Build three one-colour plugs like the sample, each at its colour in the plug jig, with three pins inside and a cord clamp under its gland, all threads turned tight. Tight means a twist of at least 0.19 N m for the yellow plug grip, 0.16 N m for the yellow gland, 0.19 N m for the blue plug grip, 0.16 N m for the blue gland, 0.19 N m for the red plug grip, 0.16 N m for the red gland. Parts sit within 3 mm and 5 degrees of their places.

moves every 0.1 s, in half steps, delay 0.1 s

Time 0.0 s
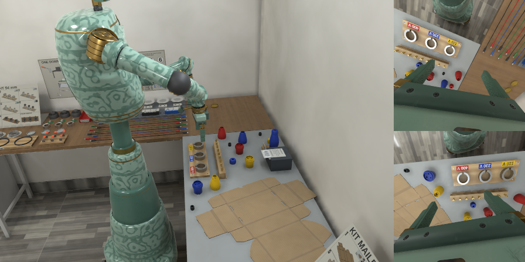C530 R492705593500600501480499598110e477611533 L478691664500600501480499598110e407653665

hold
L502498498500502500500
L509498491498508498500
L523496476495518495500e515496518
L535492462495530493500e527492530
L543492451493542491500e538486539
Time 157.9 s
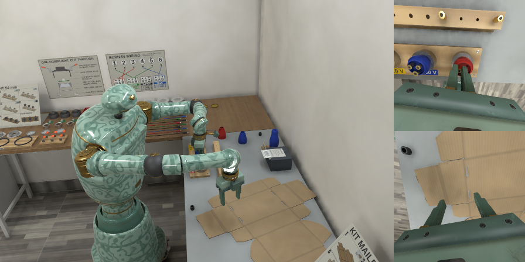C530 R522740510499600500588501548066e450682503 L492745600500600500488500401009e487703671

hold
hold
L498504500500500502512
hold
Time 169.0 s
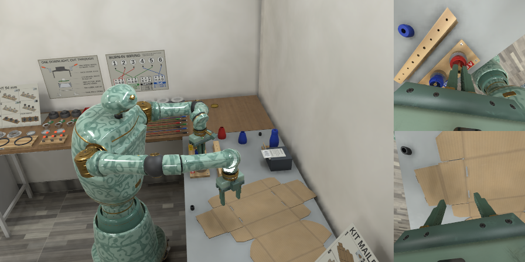C530 R522740510499600500588501548066e450682503 L493736595500600500420500440009e490701664

hold
hold
hold
L498514500
L498530500
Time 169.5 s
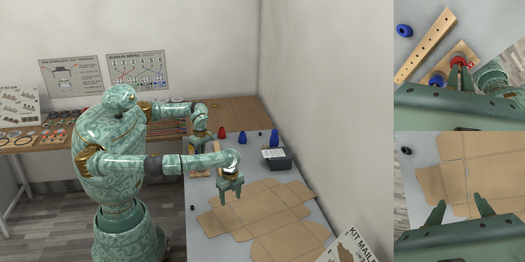C530 R522740510499600500588501548066e450682503 L493737595500600500420500440009e490702664

L498538500
L500534500
L500524500
L498514500
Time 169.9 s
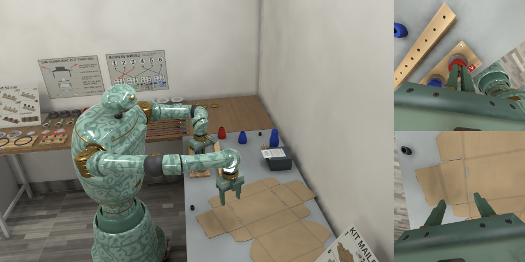C530 R522740510499600500588501548066e450682503 L493744595500600501420500440009e489707664

L498506500
hold
hold
L498502500500500500540
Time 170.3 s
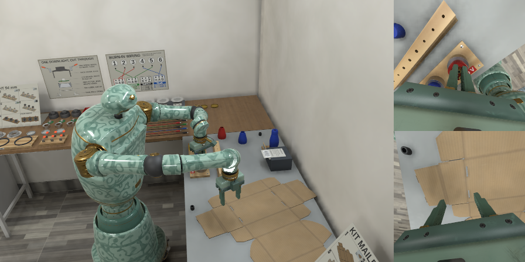C530 R522740510499600500588500548066e450682503 L493746595500600500420501440009e488709665

L498502500500500500540
L500502500500500500536
hold
L500492502
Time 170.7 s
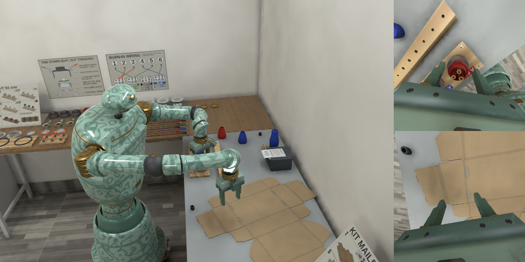C530 R522741510499600500588501548066e450682503 L493746595500600500420500440065e488709665

L501468506500496500500
L508446513500488500500
L529446534500466500500
L549462557500446502500
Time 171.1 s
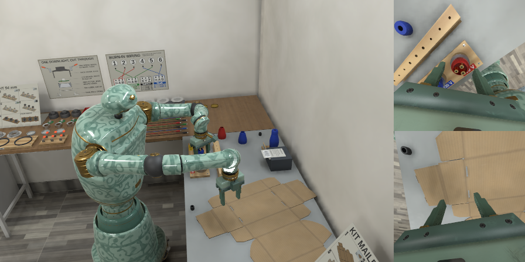C530 R522740510499600500588501548066e450682503 L495739597500600500424500435065e489704666

L562484572500432502500
L564498577500428500500
L567504579502426498500
L566506577502426500500
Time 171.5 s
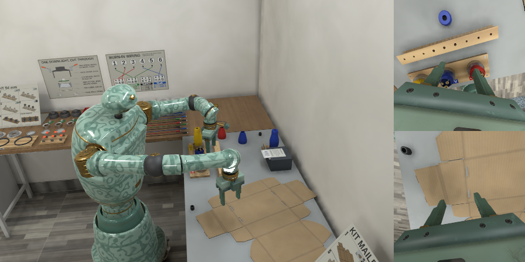C530 R522741510499600500588501548066e450682503 L508736612499600500464500407065e485698677

L566506577500426500500
L567506579500424498500
L564506577502426498500
L564506577502426500500
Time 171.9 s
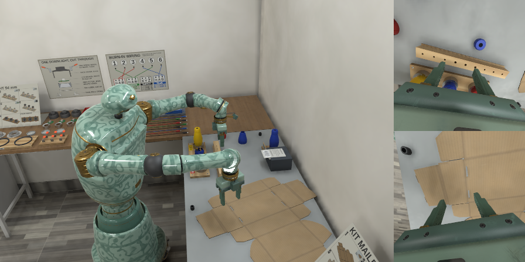C530 R522740510499600500588500548066e450682503 L522737629500600499518499402065e480697685

L566506577502426500500
L566506577502426500500
L566506577502426498500
L566506577502426498500
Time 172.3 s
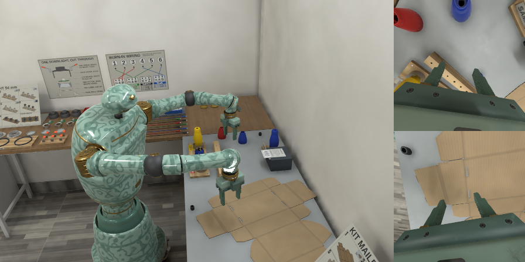C530 R522740510499600500588500548066e450682503 L536739645499600500566501425065e479695687

L566506577502428498500
L566506573502434498500
L559504566502450498500
L546502552502472498500
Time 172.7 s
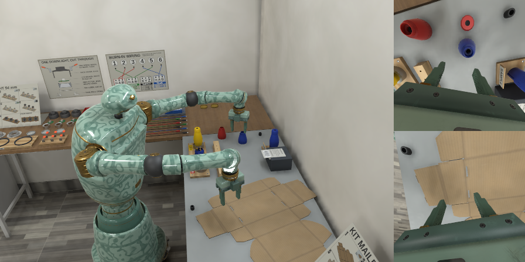C530 R522740510500600500588500548066e450682503 L550740661499600499594501467065e481695684

L527500530
L510500511502498498500
hold
hold
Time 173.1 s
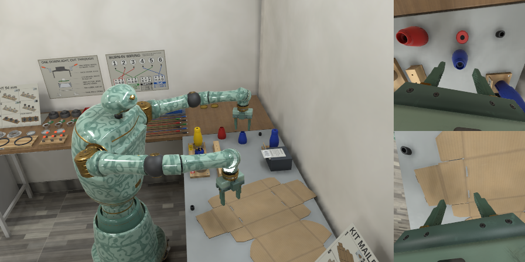C530 R522740510499600500588501548066e450682503 L554741667500600500597500475065e484694680

hold
hold
L500498498
L500496498
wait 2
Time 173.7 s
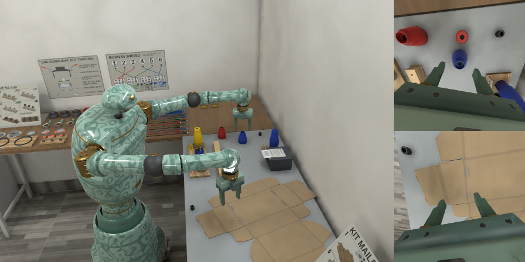C530 R522740510499600500588501548066e450682503 L554741667500600500597500475065e484694680

hold
L500526500
L500552500
L500564500
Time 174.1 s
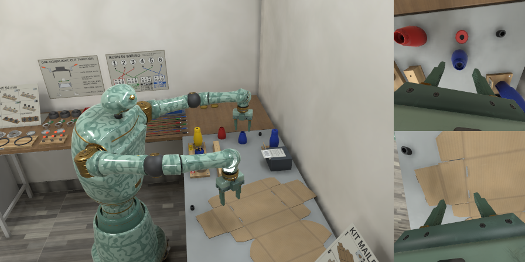C530 R522740510499600500588500548066e450682503 L555744666500600500597500474065e484695680

L498556502
L498554500
L498550500
L498540500
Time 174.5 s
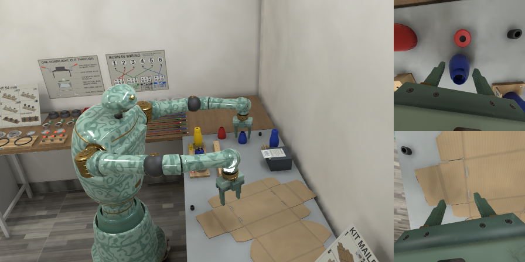C530 R522740510499600500588501548066e450682503 L555757667500600500597500474065e484701679

L498526500
hold
L500502500
hold
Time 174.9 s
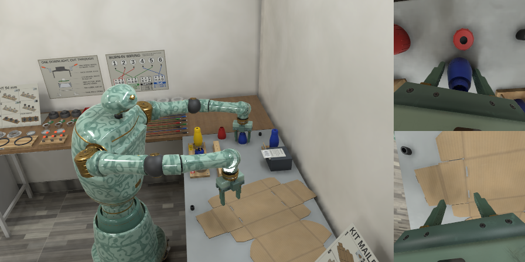C530 R522740510499600500588501548066e450682503 L555761667500600500597500474065e483704679

hold
L498498500500500500460
L498498500500500500460
L498498500500500500460
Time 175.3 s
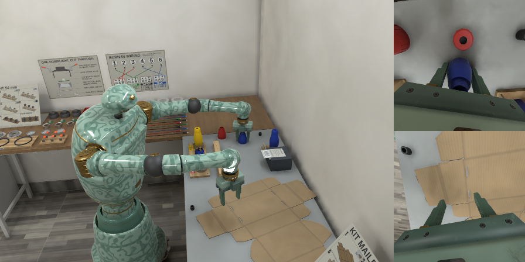C530 R522740510499600500588501548066e450682503 L555761667500600500597500474051e483704679

L498498500500500500490
L498494498500500500490
L498470498500496500490
L493442497500488500500
L480424489500466500500
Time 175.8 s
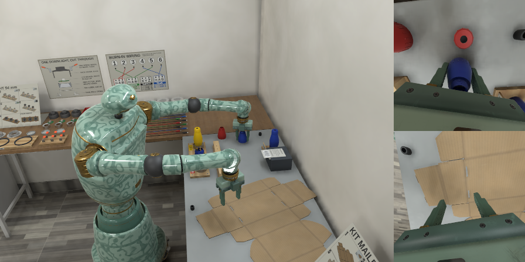C530 R522741510499600500588501548066e450682503 L554758666500600500597500477051e483703679

L466420479500444500500
L449430469500430502500
L435448461498426502500
L429466456498426502500
